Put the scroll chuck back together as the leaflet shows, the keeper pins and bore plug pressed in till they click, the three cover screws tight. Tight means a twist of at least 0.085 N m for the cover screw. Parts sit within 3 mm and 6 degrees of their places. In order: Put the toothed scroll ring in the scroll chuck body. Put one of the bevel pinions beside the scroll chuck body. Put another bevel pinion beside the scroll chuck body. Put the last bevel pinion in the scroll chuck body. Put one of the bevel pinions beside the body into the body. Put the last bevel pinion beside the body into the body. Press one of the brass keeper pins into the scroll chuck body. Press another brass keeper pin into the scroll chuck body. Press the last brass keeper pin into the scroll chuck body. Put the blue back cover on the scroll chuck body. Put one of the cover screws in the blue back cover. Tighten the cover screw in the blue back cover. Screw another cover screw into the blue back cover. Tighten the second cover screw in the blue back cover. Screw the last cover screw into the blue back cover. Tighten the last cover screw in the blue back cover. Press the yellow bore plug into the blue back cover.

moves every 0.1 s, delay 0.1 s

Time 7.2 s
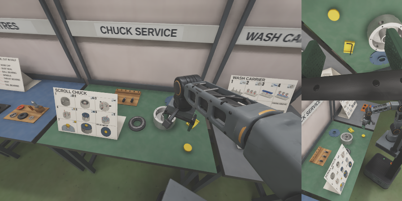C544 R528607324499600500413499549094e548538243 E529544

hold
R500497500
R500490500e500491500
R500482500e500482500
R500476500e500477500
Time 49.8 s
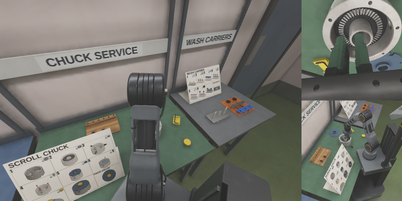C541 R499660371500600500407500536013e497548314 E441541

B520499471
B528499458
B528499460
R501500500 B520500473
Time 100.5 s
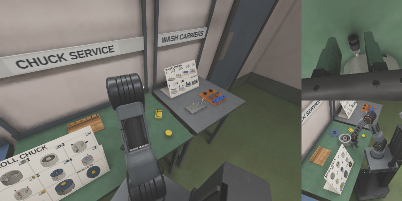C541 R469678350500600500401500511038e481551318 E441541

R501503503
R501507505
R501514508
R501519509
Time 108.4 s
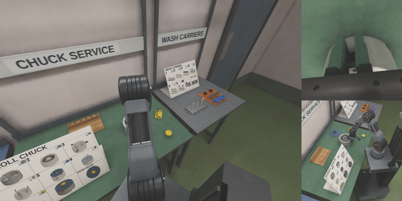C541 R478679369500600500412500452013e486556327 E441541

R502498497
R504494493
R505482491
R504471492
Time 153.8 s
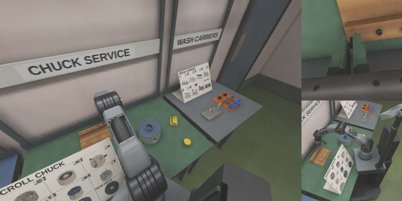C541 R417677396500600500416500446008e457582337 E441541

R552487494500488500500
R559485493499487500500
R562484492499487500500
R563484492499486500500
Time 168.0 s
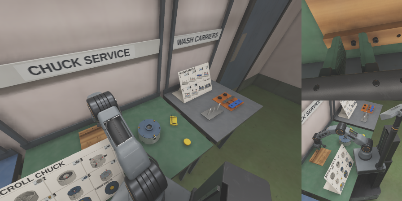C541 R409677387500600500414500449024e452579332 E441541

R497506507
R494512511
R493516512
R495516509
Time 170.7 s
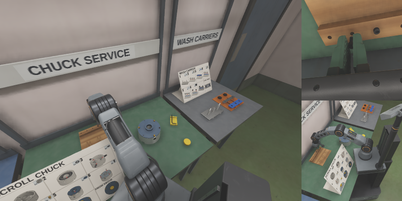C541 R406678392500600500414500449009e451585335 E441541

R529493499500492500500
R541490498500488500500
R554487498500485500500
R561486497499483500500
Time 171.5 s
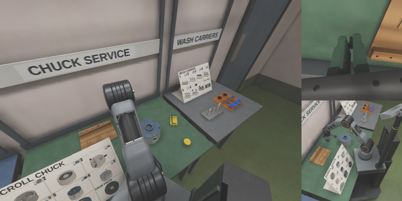C541 R447669390500600500441500419009e471565331 E441541

R566489497499482500500
R565493498499482499500
R559497498500483499500
R550501498500486499500
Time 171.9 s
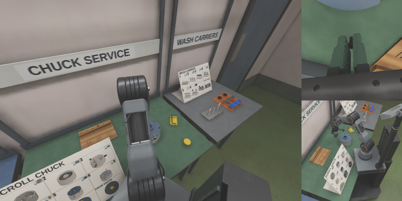C541 R474665389499600500464500407009e484558328 E441541

R536503499500490500500
R522503500500494500500
R510501500500497499500
hold
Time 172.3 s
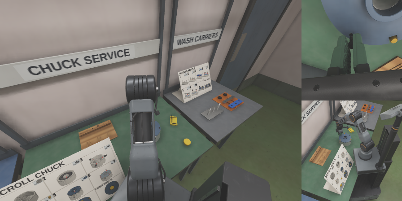C541 R487666389499600500477500403009e492557328 E441541

hold
hold
hold
R499502501
R498505501
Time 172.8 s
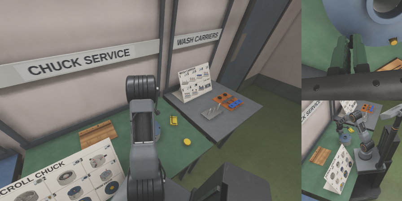C541 R488666389500600500477500403009e492557328 E441541

R499507501
R500508500
R500508500
R500507500500503500500
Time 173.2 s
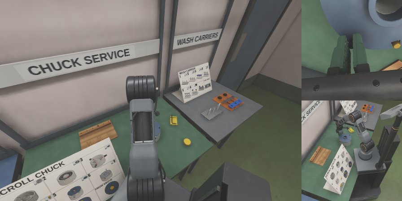C541 R487669389500600500477500403009e491558329 E441541

R500504500500522500500
R500501500501542500500
R500500500501553500500
R500500500500552500500
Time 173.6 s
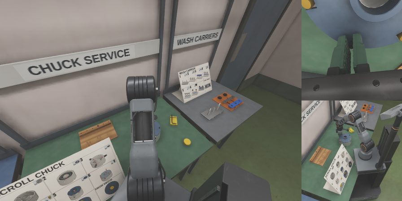C541 R487670389500600500441500419009e491559330 E441541

R500500500500533500500
hold
R500500500500502500500
hold
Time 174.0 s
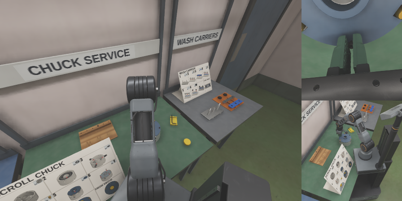C541 R487670389500600500414500448009e492559330 E441541

hold
R500500500500500500510
R500500500500500500507
hold
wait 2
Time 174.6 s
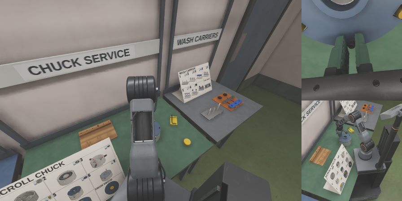C541 R487670389500600500414500449016e492559330 E441541

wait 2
R503501502
R505502504
R501502510
R495501514
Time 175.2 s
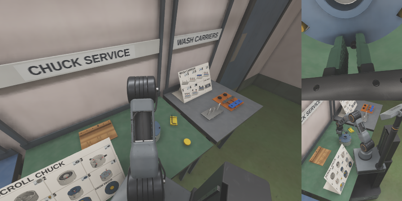C541 R488670390500600500414500449017e492559331 E441541

R490500510
R489500500
R496500489
R504500484
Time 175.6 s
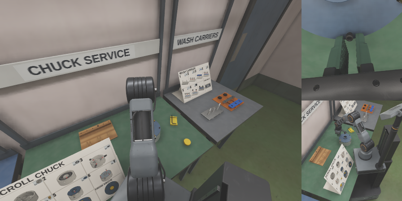C541 R485671392500600500414500449016e490561332 E441541

R508500480
R509500480
R510500489
R511500500
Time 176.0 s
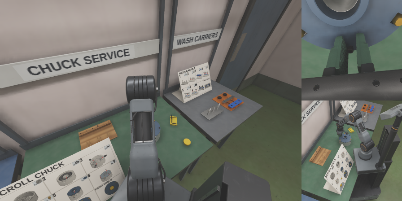C541 R488671386500600501414501449016e492558329 E441541

R504500511
R496500516
R492499520
R491500519
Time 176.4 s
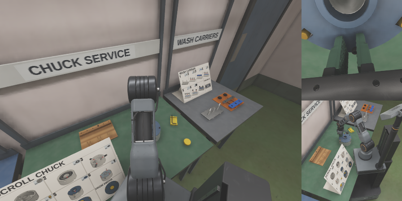C540 R490671387500600500414500448017e493559331 E441541

R490499511
R490500500
R496500489
R503500484
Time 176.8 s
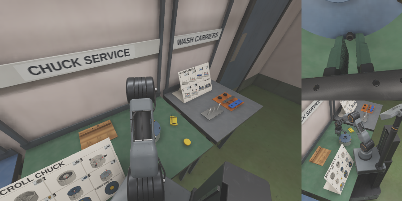C541 R485671392500600500414500449016e490561332 E441541

R508500480
R509500481
R510500489
R510500500
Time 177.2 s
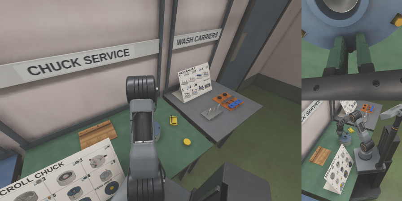C541 R488671386500600501414501449016e492558329 E441541

R504500511
R497500516
R492500520
R491500519
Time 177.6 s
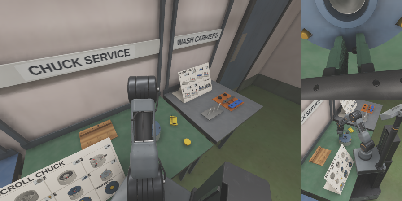C540 R489671388500600499414500448017e493559331 E441541

R490499511
R490499500
R496500489
R503500484
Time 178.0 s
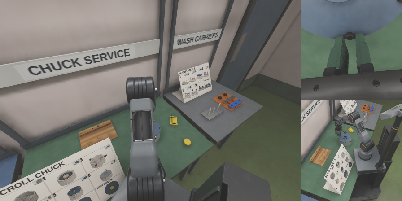C541 R485671392500600500414500449016e490561332 E441541

R508500480
R509500481
R511500489
R511500500
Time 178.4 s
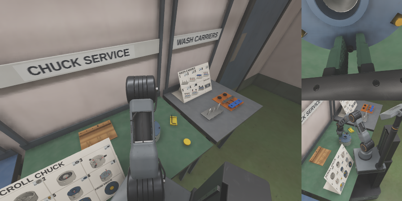C541 R488671386500600501414501449016e492558329 E441541

R504500511
R496500516
R492500520
R491500519
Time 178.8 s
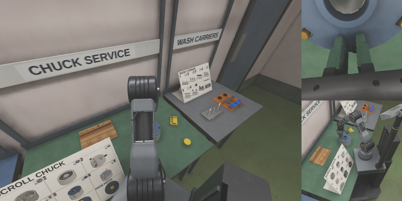C540 R490671387500600500414500448017e493559331 E441541

R490500511
R490500500
R496500489
R503499484
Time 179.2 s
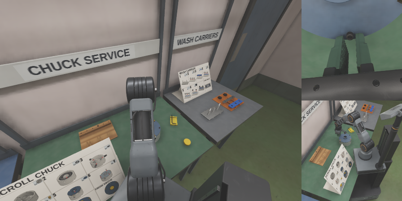C541 R485671392500600500414500449016e490561332 E441541

R508500480
R508500480
R507500488
R505500497
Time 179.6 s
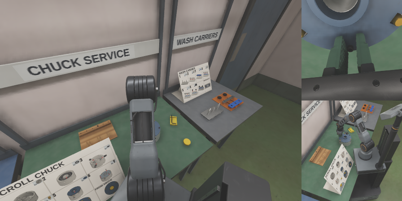C541 R488671386500600501414501449017e491558329 E441541

R499500507
R495500513
R495500510
R498500504
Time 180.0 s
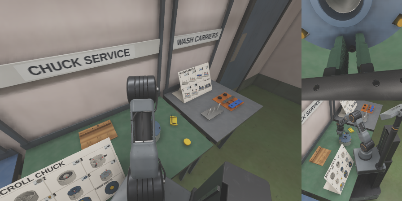C541 R488671388500600500414500449016e492558330 E441541

hold
R500500500500500500485
hold
hold
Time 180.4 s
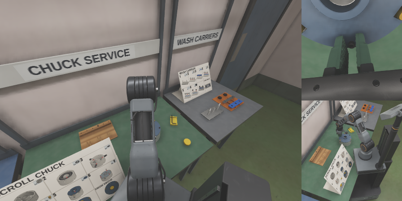C541 R487671389500600500414500449016e492559331 E441541

R500500500
hold
hold
R500500500500503500500
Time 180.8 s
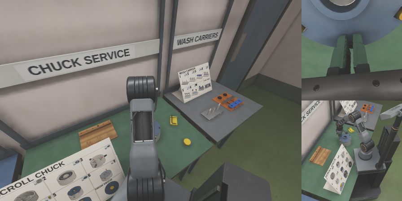C541 R487671389500600500414500449009e492559331 E441541

R500500500500522500500
R500500500500543500500
R500500500500553500500
R500500500501551500500
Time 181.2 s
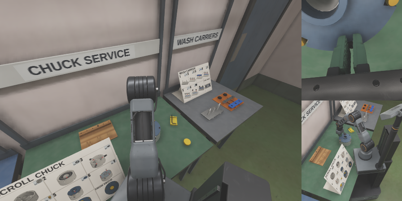C541 R487671389500600500401500486009e492559331 E441541

R500500500501533500500
R500500500500513500500
hold
hold
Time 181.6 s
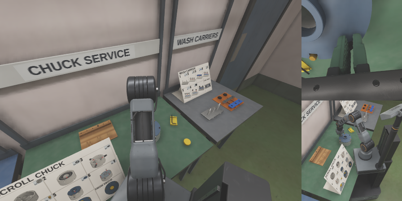C541 R487671389500600500403500526009e492559331 E441541

R499500500500516500500
R499500500500530500500
R499500500500524500500
R499500500500510500500
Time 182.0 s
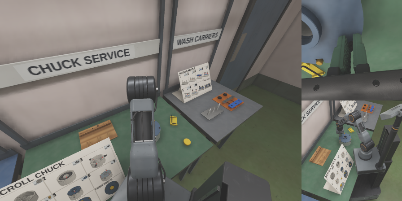C541 R487671389500600500413500550009e492559331 E441541

hold
hold
R499500500500500500510
R499500500500499500506
hold
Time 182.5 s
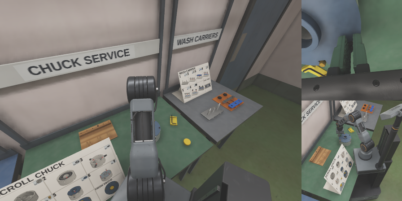C541 R487671389500600500416500554009e492559331 E441541

hold
R500500500500499500500
R500500500500494500500
R500500500500487500500
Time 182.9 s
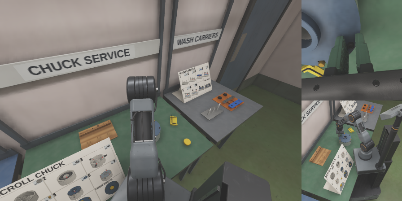C541 R487671389500600500415500552015e492559331 E441541

R500500500500475500500
R500500500500466500500
R500500500500461500500
R500500500500460500500
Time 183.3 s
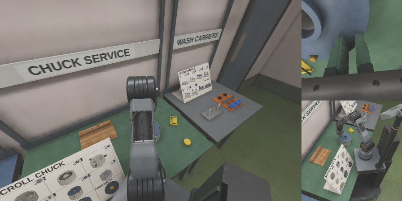C541 R487671389500600500402500522015e492559331 E441541

R500500500500459500500
R500500500500462500500
R500500500499470500500
R501500500499480500500
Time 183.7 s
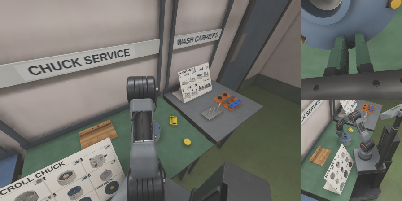C541 R487671389500600500406500466015e492559331 E441541

R504500502500490500500
R505500504
R500499510
R495499515
